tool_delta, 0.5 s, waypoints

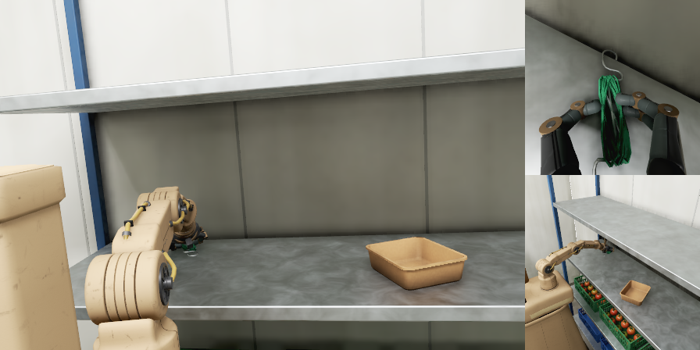R -234 336 1129, -14 57 81, 92 -21 32, 20, tips 0 -21 108, 10 10 107, -10 18 110. Camera 1390, -1 14 99, 100 8 0

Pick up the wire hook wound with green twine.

R497547430483483478485t500503499i500501501m500493498
